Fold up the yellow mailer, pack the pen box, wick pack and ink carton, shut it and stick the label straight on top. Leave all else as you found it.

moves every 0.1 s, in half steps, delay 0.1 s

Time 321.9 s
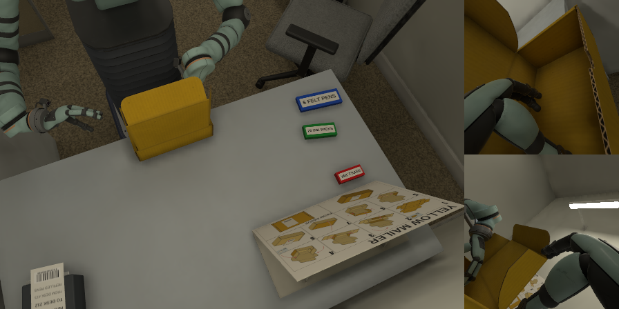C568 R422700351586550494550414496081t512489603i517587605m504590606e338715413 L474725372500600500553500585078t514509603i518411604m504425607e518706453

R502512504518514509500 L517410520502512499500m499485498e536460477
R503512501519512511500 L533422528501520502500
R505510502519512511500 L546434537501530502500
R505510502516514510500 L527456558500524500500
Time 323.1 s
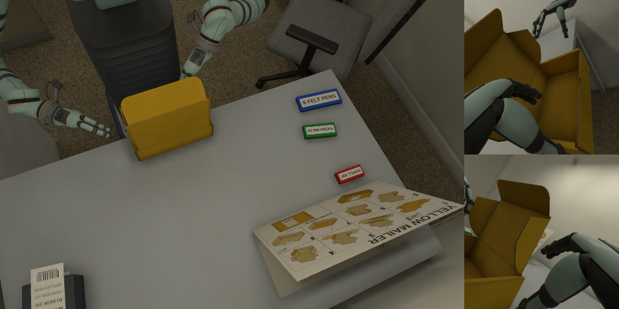C568 R424710351570571496558439447081t512489603i517587605m504590606e327708413 L483707391484599501540506591080t513510603i518411604m503411605e532700467

R504510500519514511500 L521500505501466515500e490520530
R504510500519514511500 L520500503501468515500e492516529
R504512500519514511500 L518502504503468514500e491514527
R502512499518514509500 L519502506503466514500e489514526
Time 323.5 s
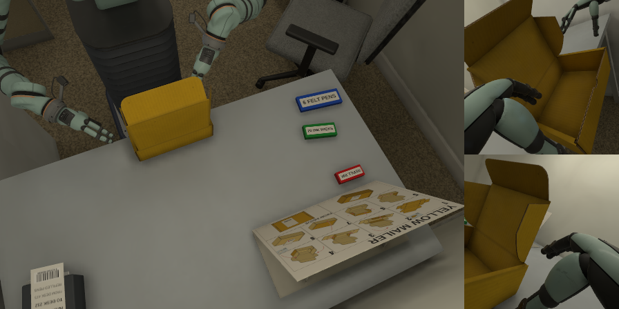C568 R425713350564577499556452433081t512489603i517587605m504590606e330710412 L487707392473596497515508599080t513510603i518411604m503411605e530703474

R503512501516514510500 L519502506503466514500
R504510500517514511500 L520500503501468515500
R504510500519514511500 L520500503501468515500
R504512500518514509500 L519502506503468514500
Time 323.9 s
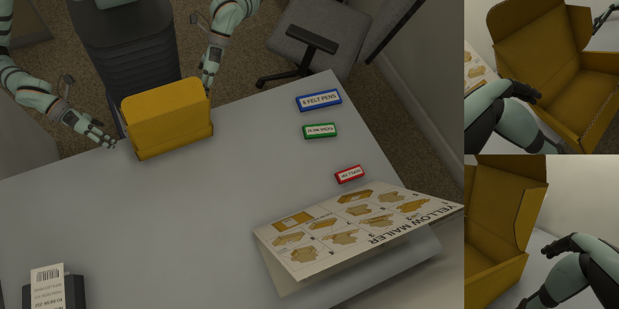C568 R426716350558581503552466421081t512489603i517587605m504590606e334712411 L492708392463592490488506599080t513510603i518411604m503411605e528706479

R504510500518512509500 L517502507503468514500
R503510501519512511500 L519502506503466514500e481518516
R502512499519514511500 L518502504503466514500
R504512498518514509500 L520518490502474513500
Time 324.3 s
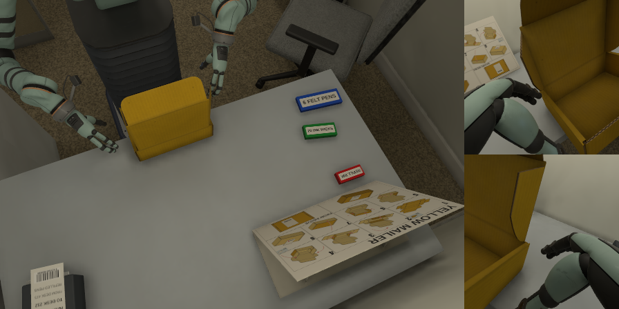C568 R426720350553584510545482413081t512489603i517587605m504590606e338713409 L496708393456588482463501593080t513510603i518411604m503411605e525709483

R504512500516514510500 L520542469501486506500
R504510500517514511500 L522560455499494503500
R503512501519512511500 L522568446
R513524504513508507500 L505566457
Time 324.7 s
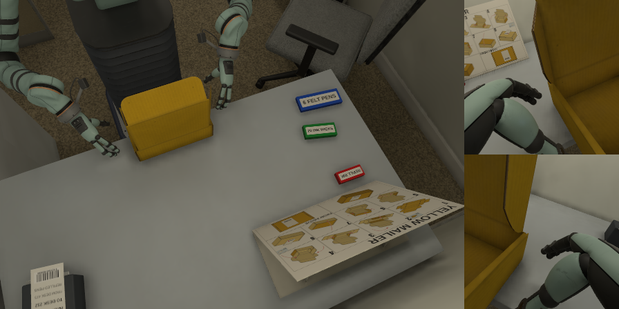C568 R427723350547587516537498407081t512489603i517587605m504590606e342713406 L501721383454586479457499590080t513510603i518411604m503411605e520713481

R526538511 L478556475
R531534516 L467538488
R528522515 L470522490
R520510512 L478510491
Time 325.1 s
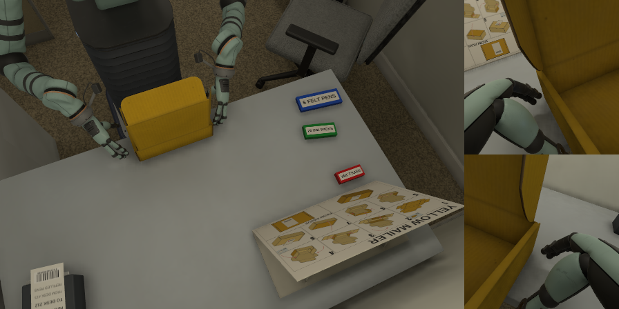C568 R433730352546587517535500406081t512489603i517587605m504590606e348716408 L495731379454586479457500590080t513510603i518411604m503411605e513716480

R515502508 L486500494
R514498493 L498498487
R519496477t501500500i501502499 L511498474
R525496465 L519498463t501500500
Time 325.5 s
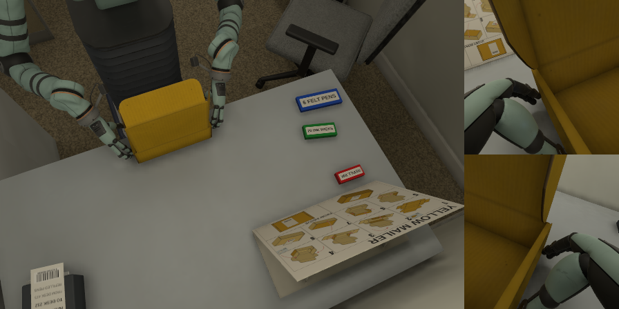C568 R437731350546587517535500406081t511489603i517587605m504590606e351716406 L495731376455587479457500590080t512511603i517411604m503411605e513716476

R527498461t503501501i502503499 L523498461
R526498464i502504499 L523498461
R525496465 L521496462i502500500
R526496464t503502501i502504499 L522496464
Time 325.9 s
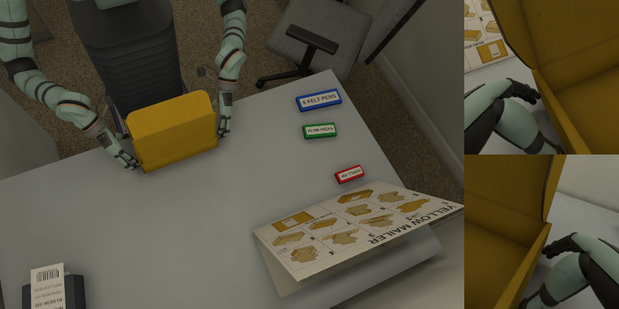C568 R442731342546587518535500406081t511489603i517589604m504590606e357714399 L501731367455587479457499590080t512511603i517411604m503411605e516714469

R526496464i502503499 L522496464t502499500i502501500
R519496475t504501501 L514496475i502503501
Ri502502499 L504496491i503504501
R495496498 L505496502i503506502e496500497
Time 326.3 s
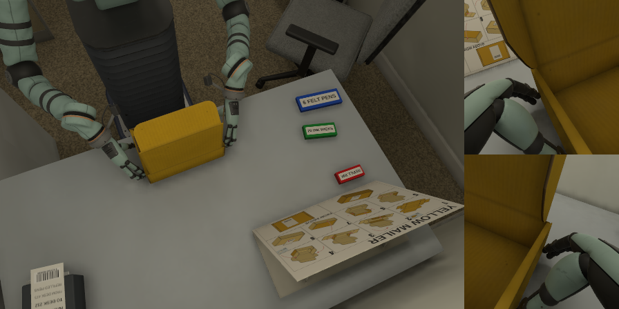C568 R446731336546587518536500407081t512490603i518590604m504590606e361712395 L505731361455587479457500590080t512511603i517411603m503411605e517712464

R482496496t504501501 L514496509t502499500i503508502
R465476489i501502499 L531476516t501500500i501509502
R450450481t500499500i499501500 L549448522t499500500i499500500
R460452484t498499500 L540452517i499494499
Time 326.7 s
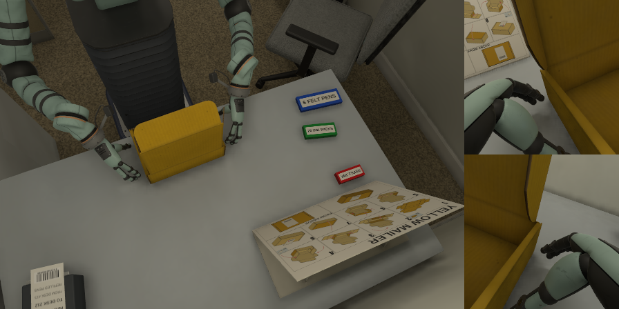C568 R439726333546587517535500406081t515490604i519588605m504590606e356710394 L511726364455586478457500590080t514510603i519419606m503411605e521709466

L516478510i499492499
R496494500
hold
hold
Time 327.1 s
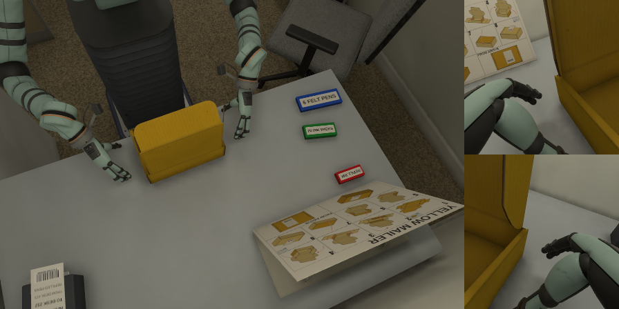C568 R437723332546587517535500406081t513489603i518589604m504590606e354709393 L513724365455586479457500590080t513510603i518411604m503411605e523708467

hold
R499496503 L499496503
R497496504 L499494503
hold
L499496503
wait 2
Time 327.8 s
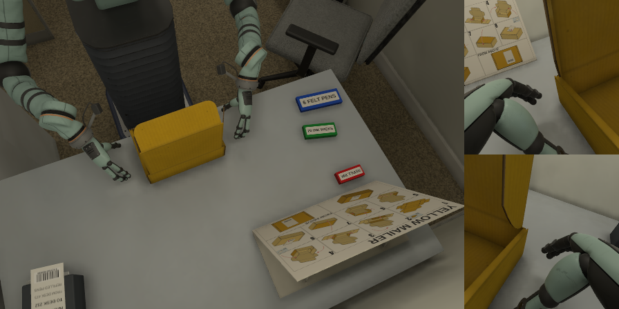C568 R437723333546587517535500406081t513489603i518589604m504590605e354709393 L513723366455586479457500590080t513510603i518411604m503411605e523708467

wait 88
R497496504 B501501500
R493496504 B501502500
R493498504 B502503500
R491498505 B503504499
R488496504 B504505499
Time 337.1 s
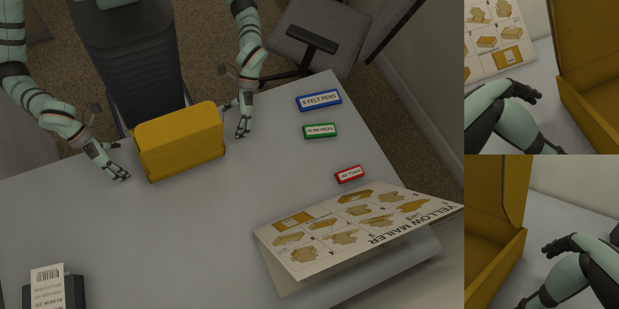C568 R437723333546587517535500406081t513489603i518589604m504590606e354709393 L514723365455587479457500590080t513510603i518411604m503411605e524708466

R488496504 B504506500
R487496505 B505507500
R483496506 B505508499
R481498507 B506508499
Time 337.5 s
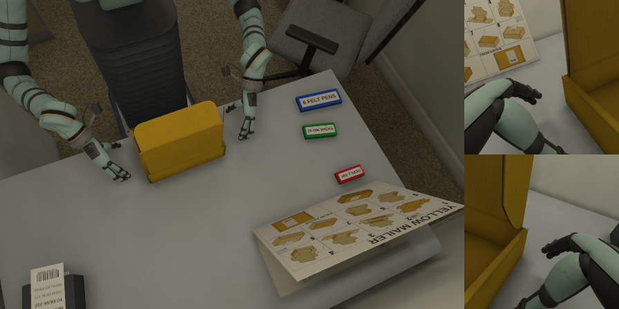C568 R437723333546587517535500406081t513489603i518589604m504590605e355709393 L518723364455586479457500590080t513510603i518411604m503411605e528708466

R480498508 B506509499
R477496507 B507510499
R477496507500498500500 B508511499
R477496507 B508511499
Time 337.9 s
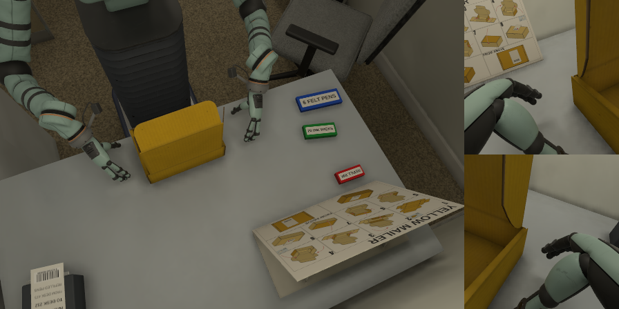C568 R436723333546587517535500406081t513489603i518589604m504590605e355709394 L522723363455587479457500591080t513510603i518411604m503411605e533708464

R475498508e486502512 B508511498
R473498509 B508512498
R472496507 B509513499
R471498510 B509513499
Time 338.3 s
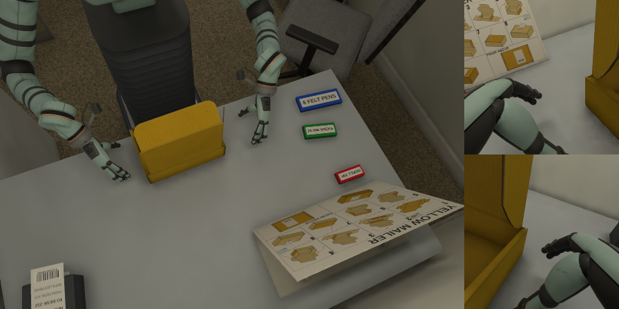C568 R436723333547587517535500406081t513489603i518589604m504590605e357709396 L528723361454587479458500591080t513510603i518411604m503411605e539708462

R471498510 B509513499
R471498508 B510513498
R471496508500498500500 B510514498
R471498508 B510514499
